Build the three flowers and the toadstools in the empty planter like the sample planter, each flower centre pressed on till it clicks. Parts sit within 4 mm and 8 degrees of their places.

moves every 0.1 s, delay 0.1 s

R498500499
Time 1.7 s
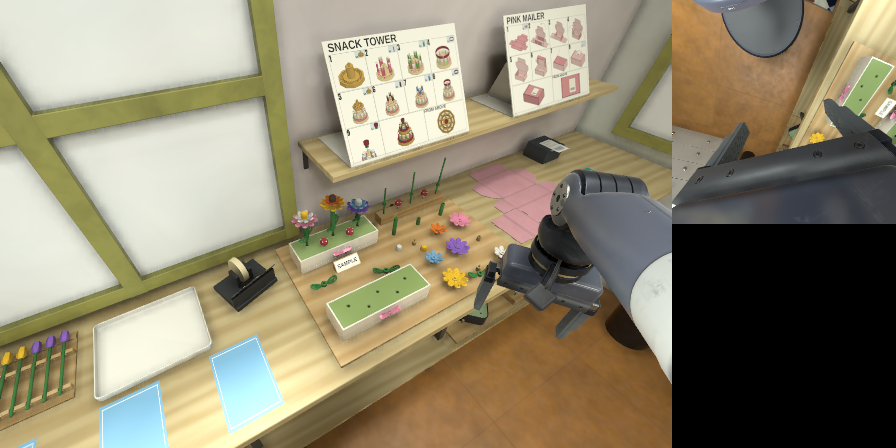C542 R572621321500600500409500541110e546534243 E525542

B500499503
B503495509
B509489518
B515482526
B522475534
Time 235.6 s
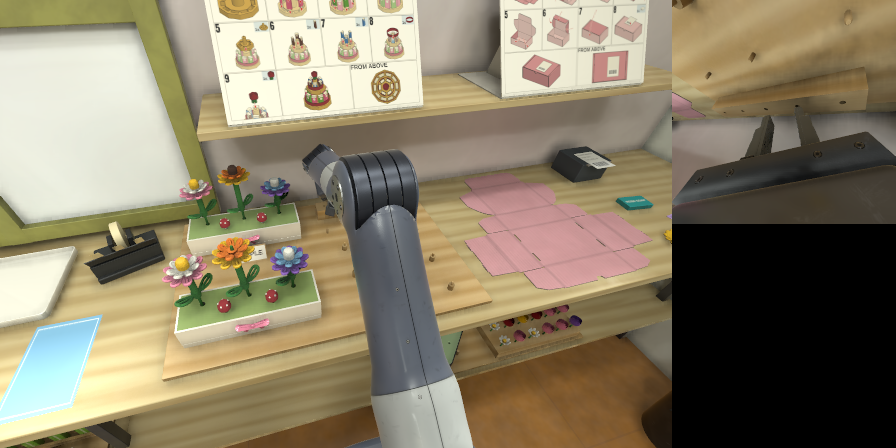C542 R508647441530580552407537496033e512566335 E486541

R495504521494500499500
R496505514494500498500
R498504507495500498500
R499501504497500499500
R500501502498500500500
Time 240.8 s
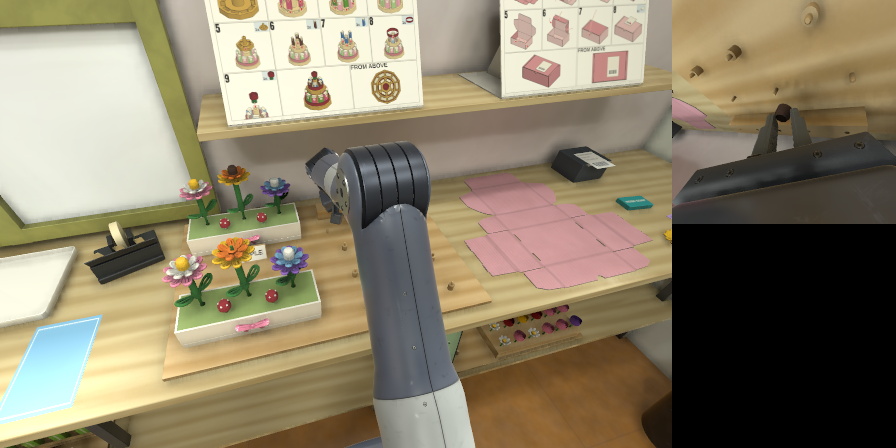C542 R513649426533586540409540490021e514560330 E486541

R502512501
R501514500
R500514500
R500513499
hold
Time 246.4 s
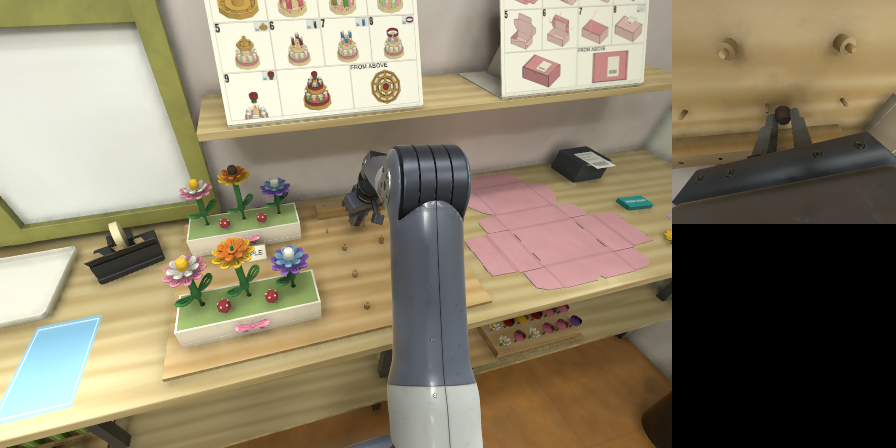C542 R514657426482594530413500450021e528561333 E486541

R494481467500499500500
R483477466500497500500
R474474466500496500500
R468472466500496500500
R467472466500496500500
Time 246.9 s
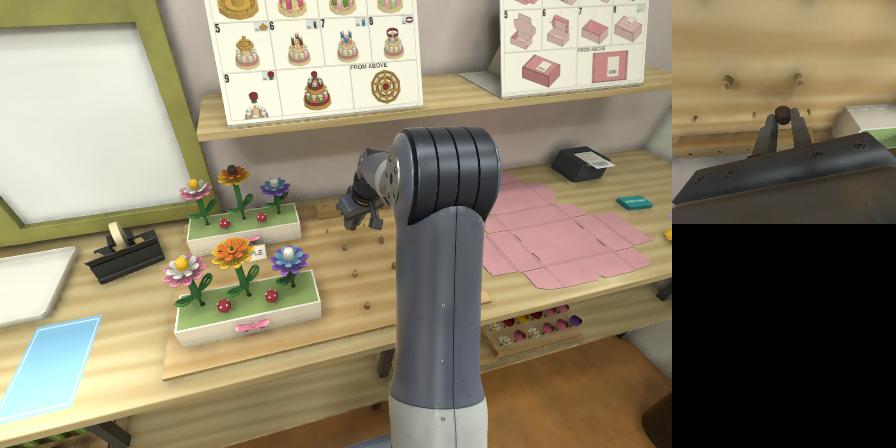C542 R508646409481594530415500447021e526549318 E486541

R467472466500496501500
R467472466499496501500
R468472467499496500500
R468471467500496500500
R467471466500496501500
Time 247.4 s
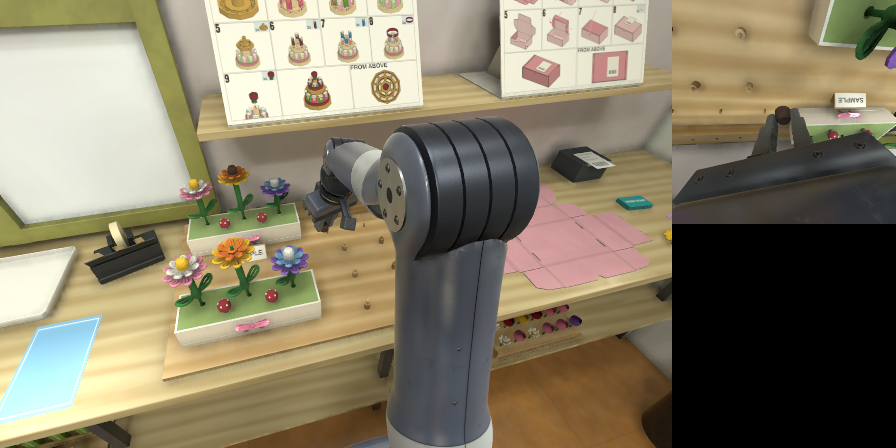C542 R490631391479594528419500441021e522540300 E486541

R467471466500496501500
R468472467500496500500
R468472468500496500500
R467471467500496501500
R468472467499496501500
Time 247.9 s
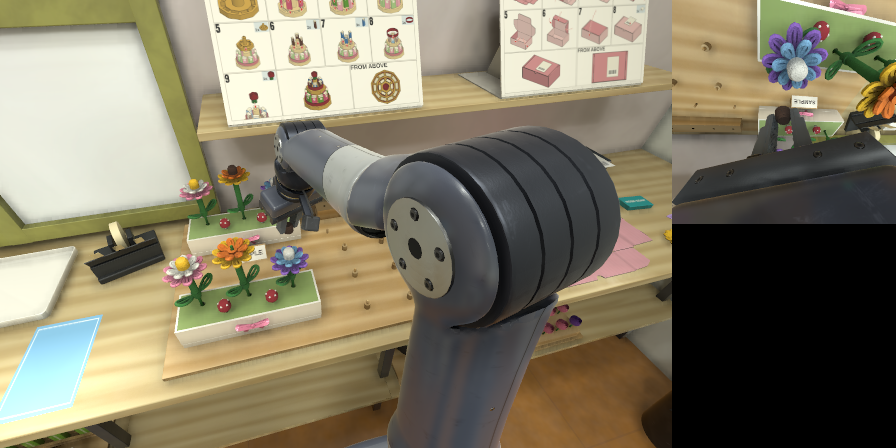C541 R472616373477593527424500435021e522536285 E486541

R469473468499496500500
R472475471500497500500
R477479475500497501500
R484485482
R488490489500498500500
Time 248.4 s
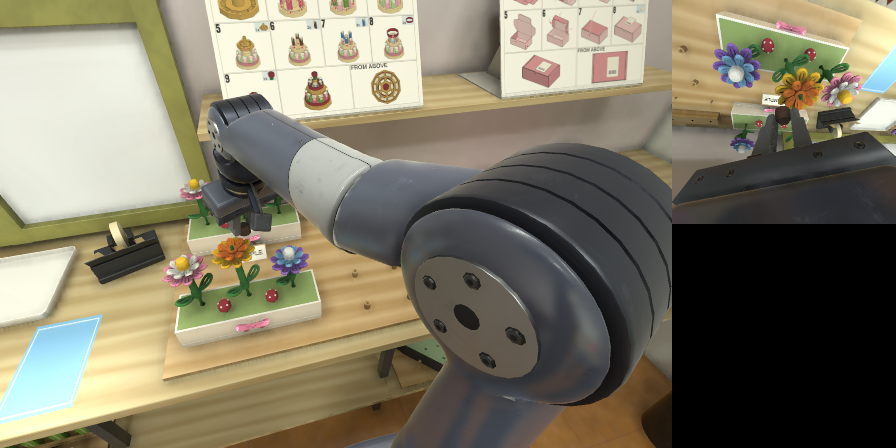C541 R456602357475593526428500431021e524534276 E486541

R493494493
R496496496
R498497497
hold
R501499500
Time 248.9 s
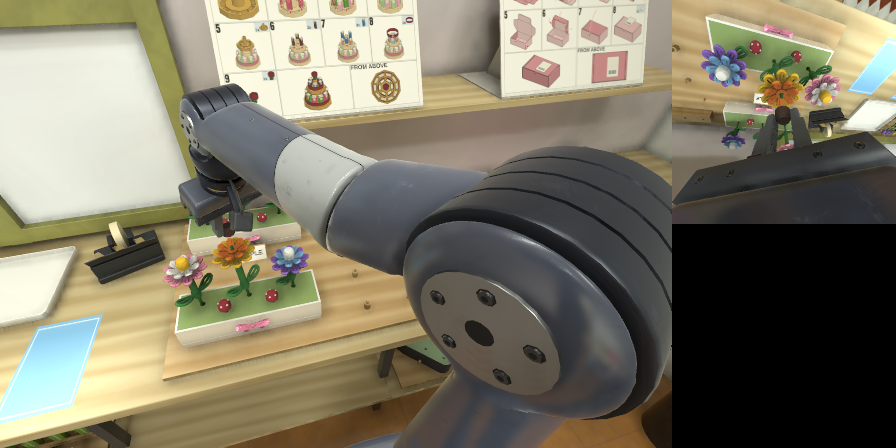C541 R452599353475593525429500429021e524534276 E486541

hold
hold
hold
hold
hold
R501500500
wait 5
R500506500499500501500
R500511500
R500513501
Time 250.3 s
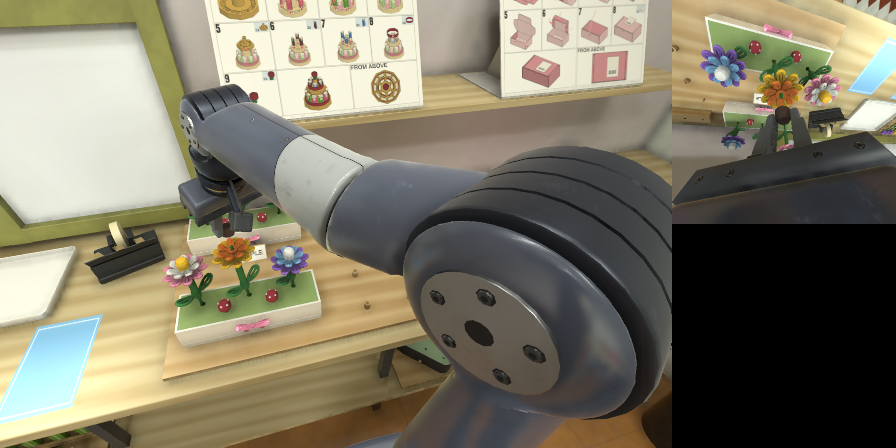C541 R452600353475593525429500429021e524534276 E486541

R500512500
R500510500
R500508500
R501508500
R501507500
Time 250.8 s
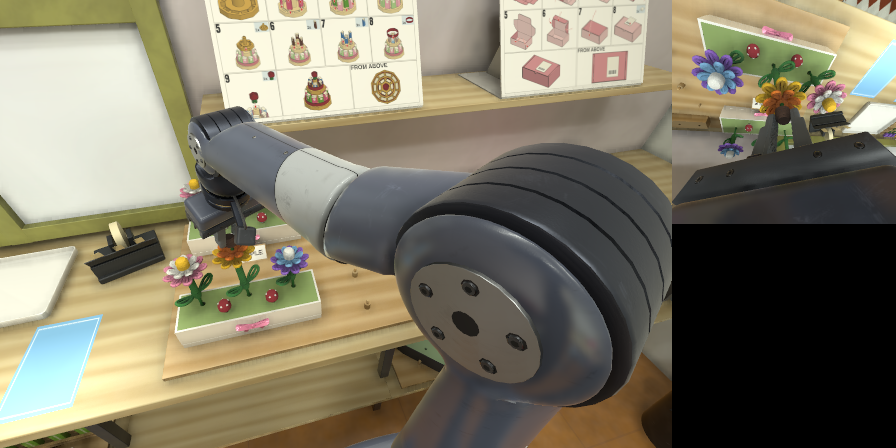C541 R452606353474593525429499429021e523534277 E486541

hold
hold
hold
R501504500
R501508500
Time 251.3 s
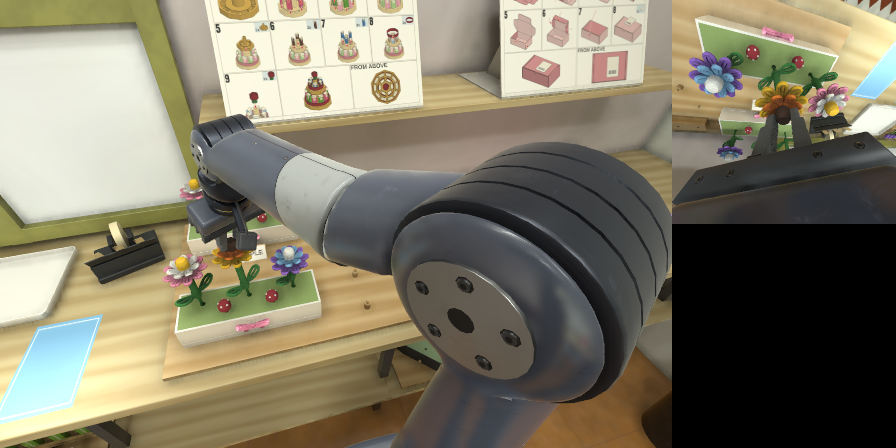C541 R452608353474593525429499429021e523535277 E486541

R502510501
R502512501
R502507501
R502502501
R502499501
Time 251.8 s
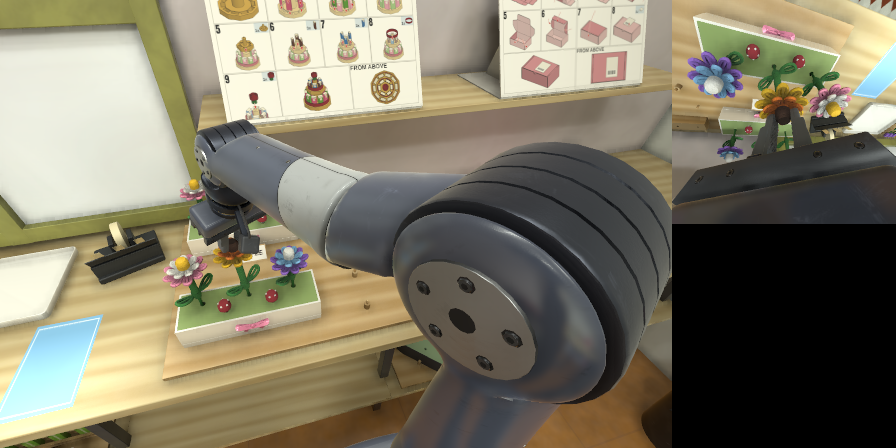C541 R452609354473593526429499429021e523535277 E486541

R501496500
R501495500
hold
hold
hold
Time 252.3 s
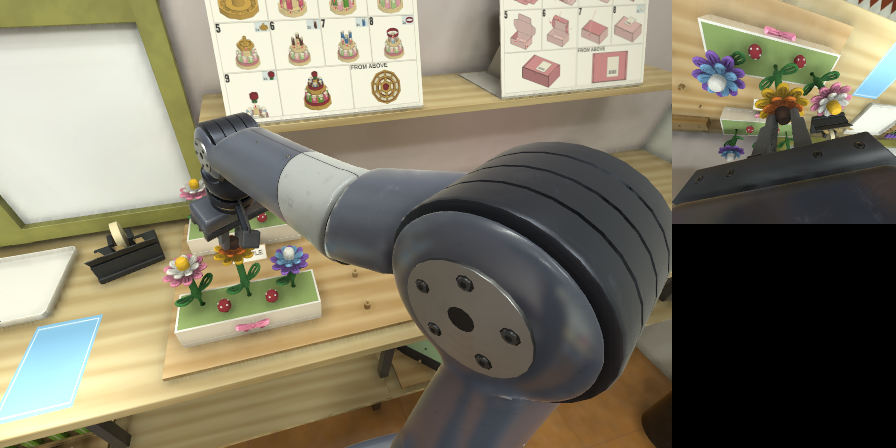C541 R453608354474593525429499429021e523535277 E486541

hold
R501500500498500501500
R501500501497500501500
R501501501497500501500
hold
R501501500
R500500499499500502510
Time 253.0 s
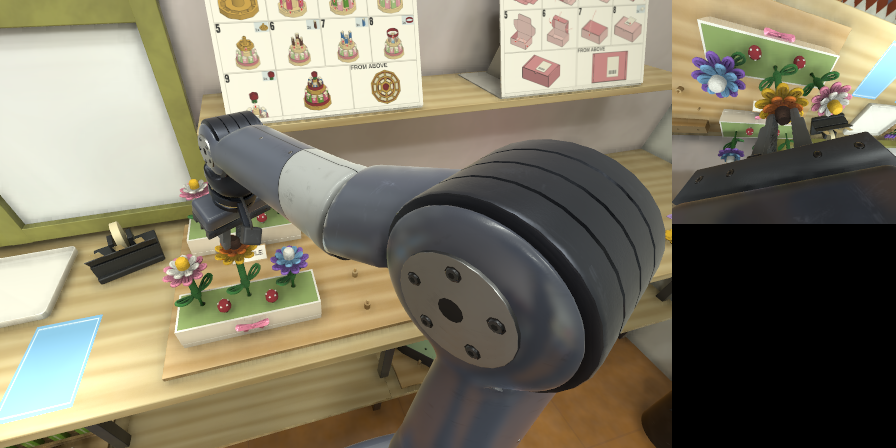C541 R453608354474594522429497430021e522535278 E486541

R500500499
hold
hold
hold
hold
R502491499
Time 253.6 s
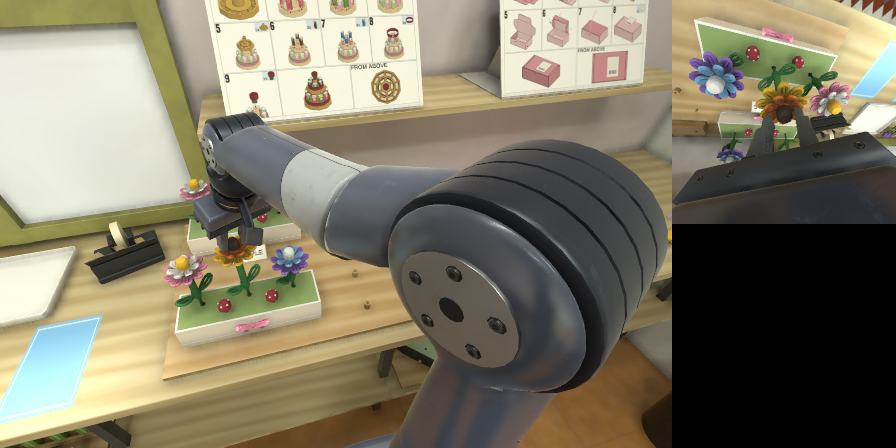C541 R453608354472594521429495430031e523535278 E486541

R504482498
R507474495
R508473493
R506479492500503499500
R504487491500507498500
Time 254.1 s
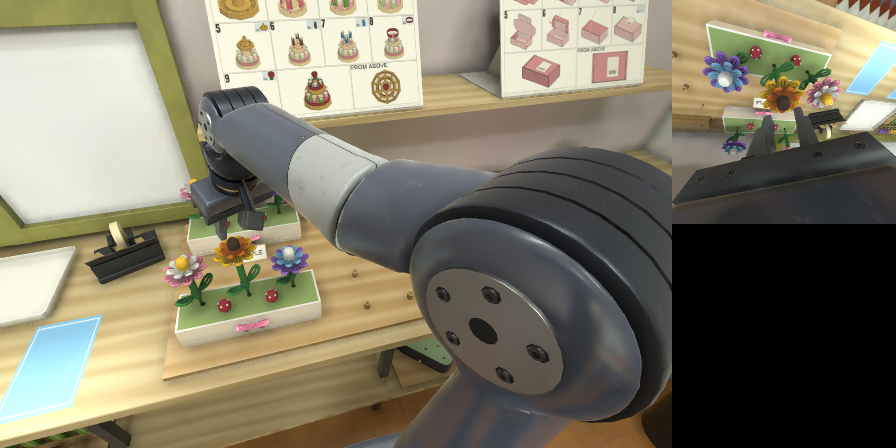C541 R455598352472594521429495430031e525534275 E486541

R502492490499510497500
R501493489499511497500
R500494489499511498500
R501494489499511498500
R501495491500508498500
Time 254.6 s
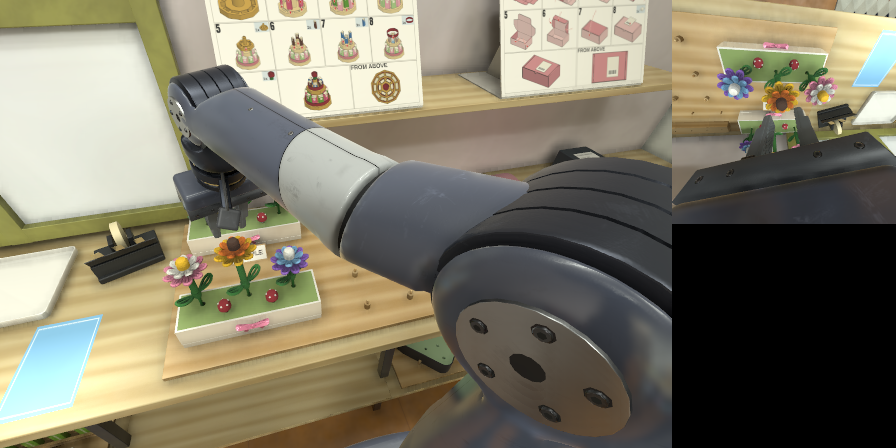C541 R456594348480595524419498441031e527534272 E486541

R501496494500506498500
R501498496500504499500
R500499498499502500500
R501499499499501500500
hold
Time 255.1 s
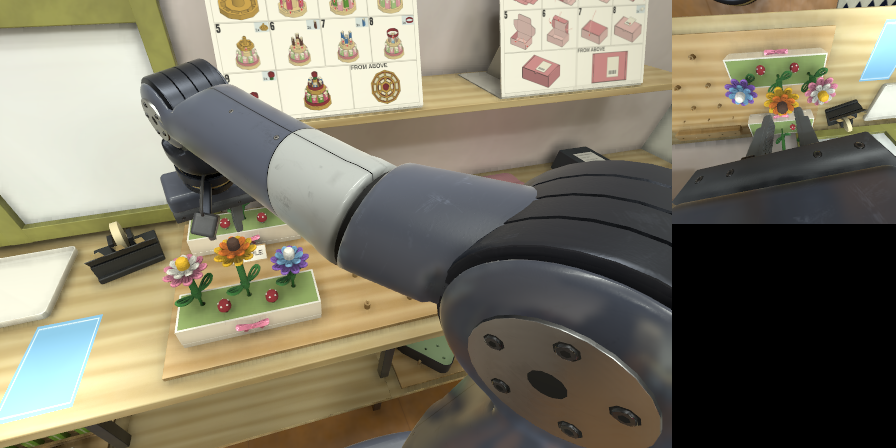C541 R456592344486596526412500452031e527534272 E486541

R501500499
hold
hold
hold
R507506505500502500507
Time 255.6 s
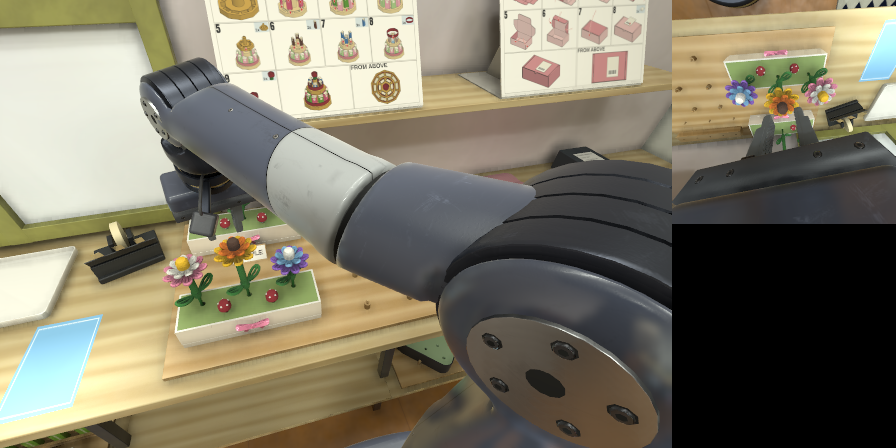C541 R456592344486596526412500452031e527534271 E486541

R515515510499505499500
R525525516497508499500
R532532521496510499500
R533533522496510498500
R530529520497509498500
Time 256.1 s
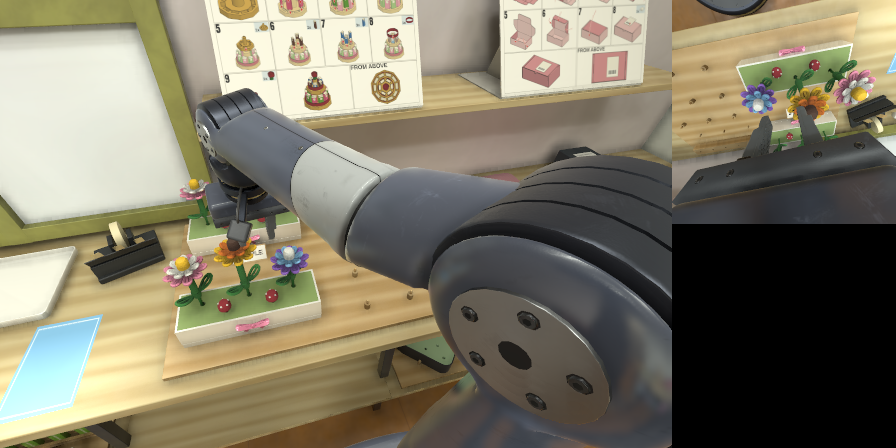C541 R465602350490597523407499462038e527534273 E486541

R523522515498507499500
R516515509498505499500
R510509506499503500500
R506505504500502500500
R503502502
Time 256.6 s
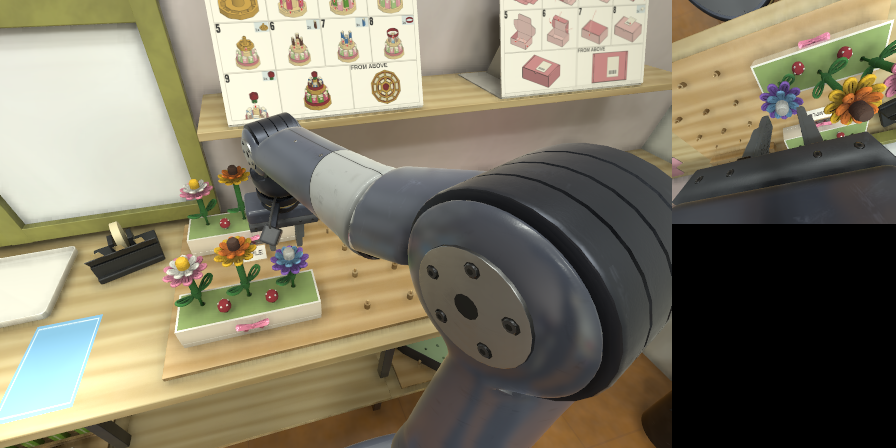C541 R477613358494598520403499474038e525534277 E486541

hold
R501500500
hold
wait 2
R500507501499500500500
R500515502
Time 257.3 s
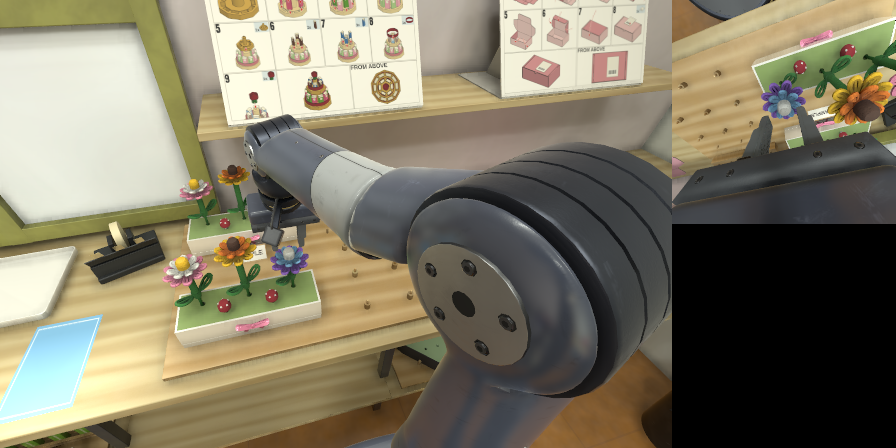C541 R477614358495598520403500474038e525534277 E486541

R500517503
R500514503
R500508502
R500503500
hold
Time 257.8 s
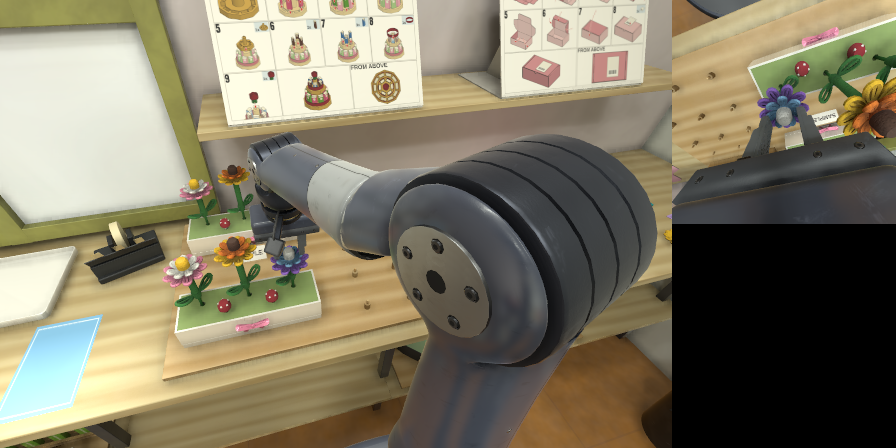C541 R477621360495598519403500474038e523535281 E486541

R501499499500500500462
R501499500
hold
hold
hold
hold
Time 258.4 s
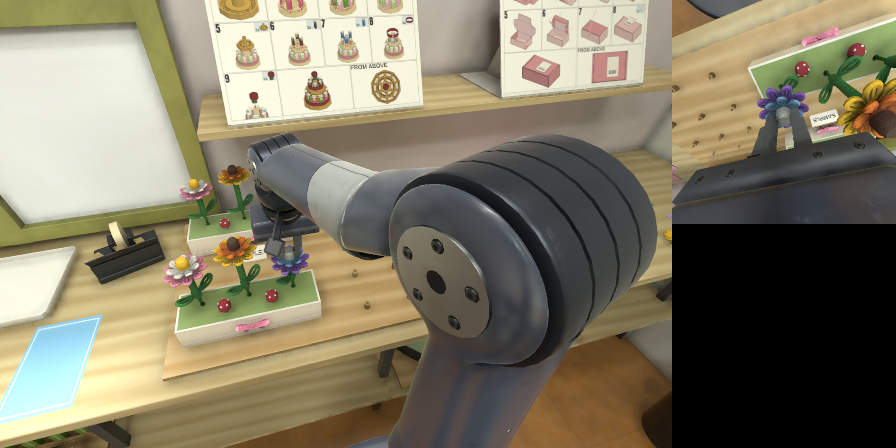C541 R477621360495598519403500474021e523535281 E486541

hold
hold
R501498500
R501496500
R501496500
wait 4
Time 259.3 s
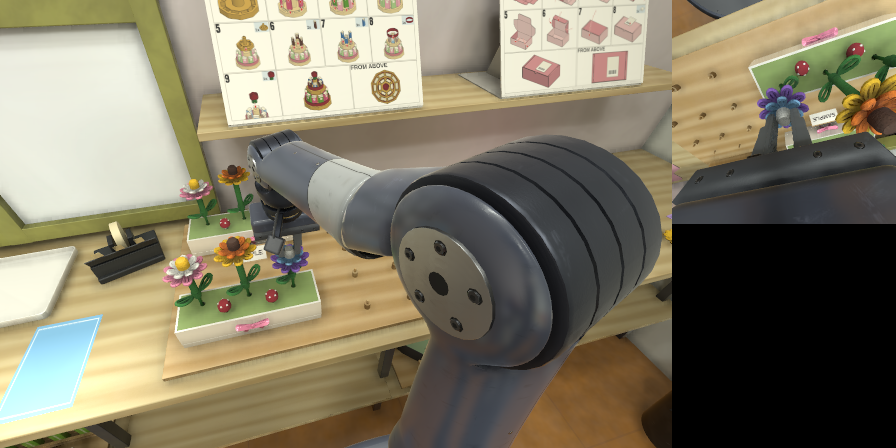C541 R477620360495598519403500474021e523535280 E486541

R500500500499503501500
R500500501497505502500
R500501501497505502500
R500502500498503502500
hold
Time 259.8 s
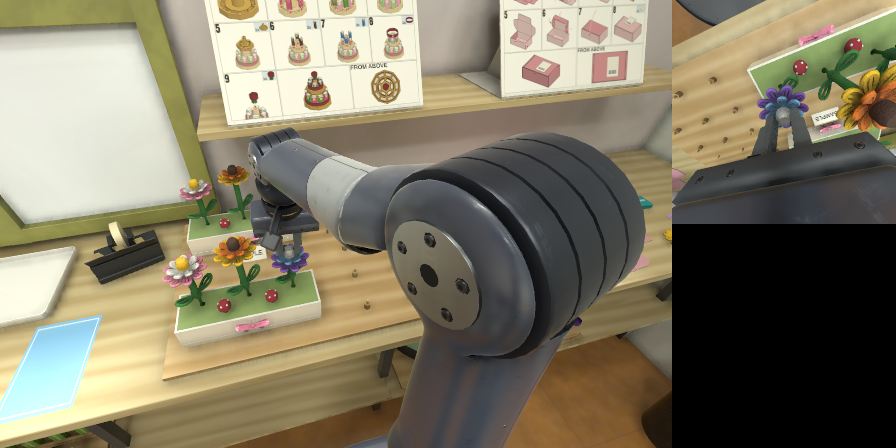C541 R477620360495598516402498480021e522535282 E486541

R500500499499501501513
hold
hold
hold
hold
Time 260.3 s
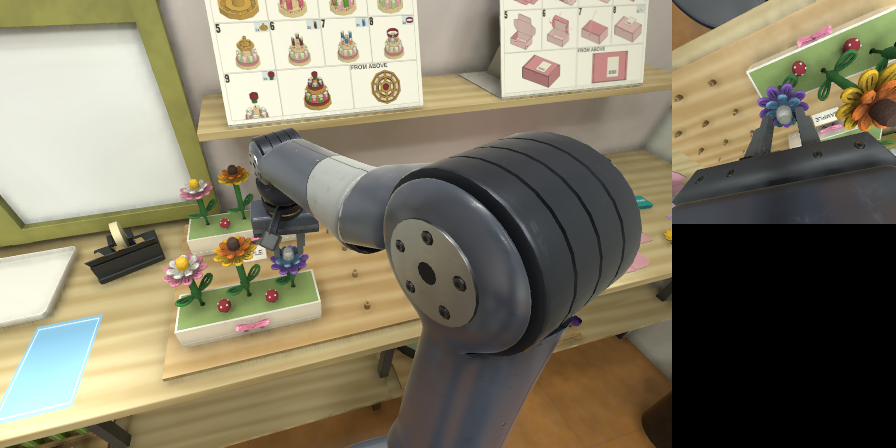C541 R476621360494599516402497482034e522535282 E486541

hold
hold
hold
hold
R501490499
R502479497
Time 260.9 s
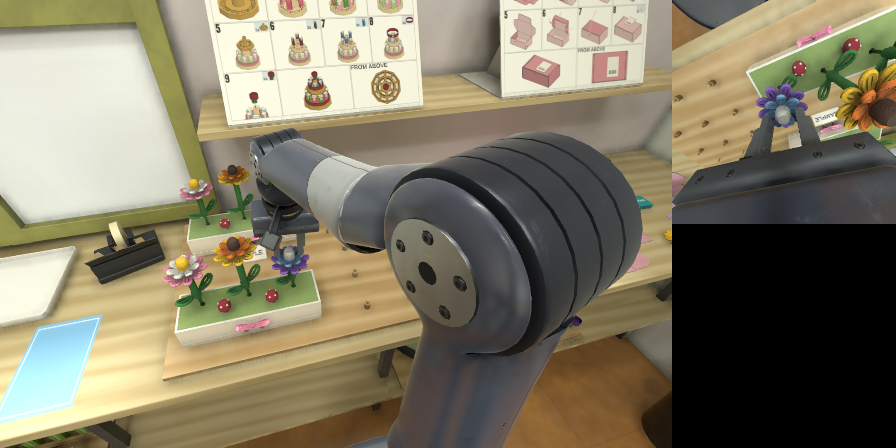C541 R476621360494599516402497482034e522535282 E486541

R503466493500498500500
R505459488499496499500
R507458483498492498500
R508461479497488498500
R507470482497489498500
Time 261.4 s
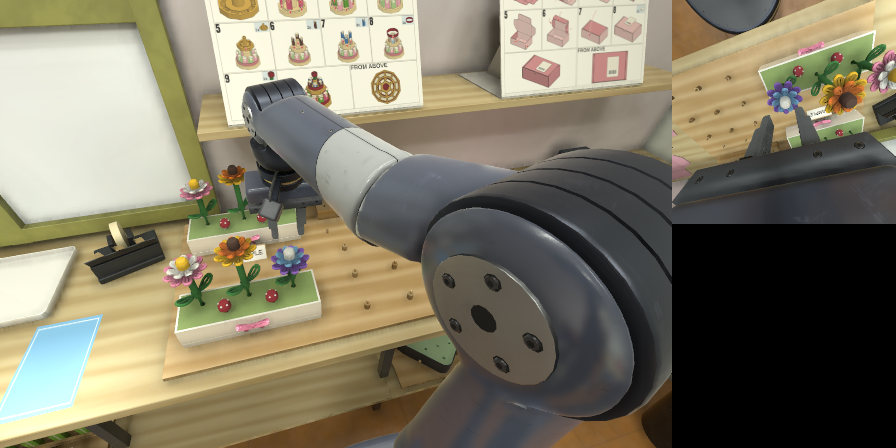C541 R478603355494599514403498475034e526534275 E486541

R505480488498493498500
R503488493498496498500
R502492495499497499500
R502496497
hold
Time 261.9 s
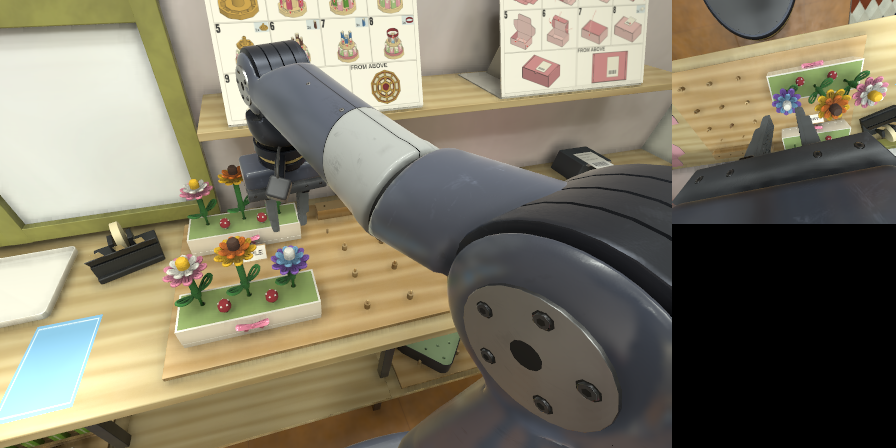C541 R481592349496599510407500462034e529534271 E486541

hold
hold
hold
hold
hold
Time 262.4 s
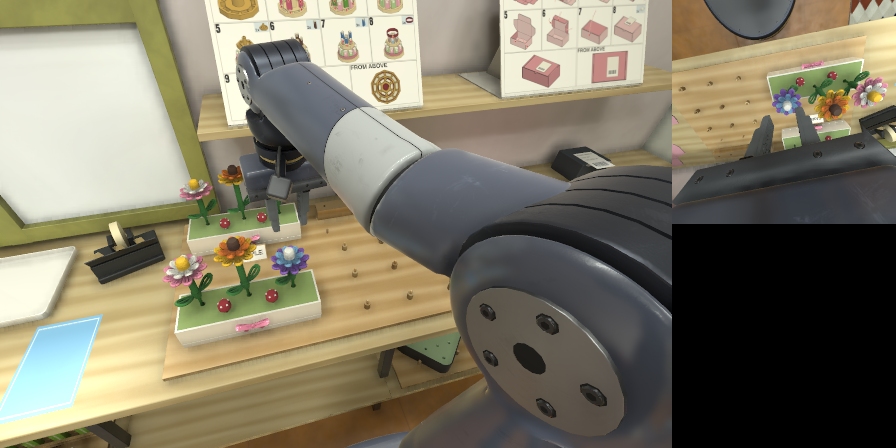C541 R481592349496599510407500463034e529534271 E486541

hold
hold
hold
hold
hold
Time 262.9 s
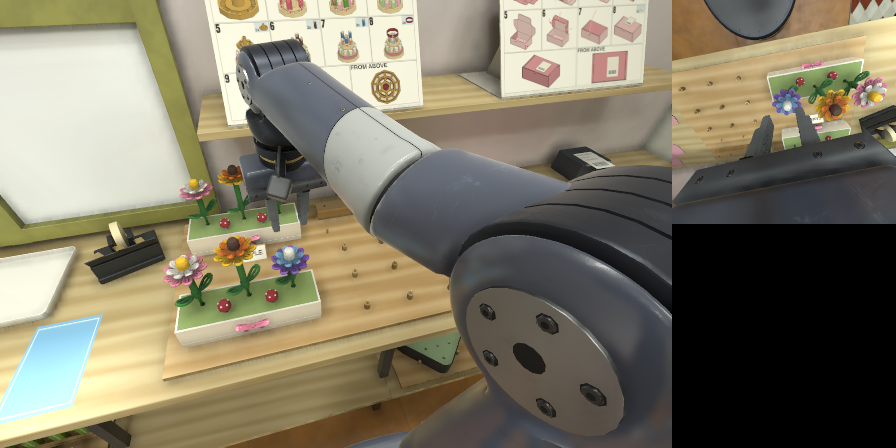C541 R481592349496599510407500463034e529534271 E486541

done
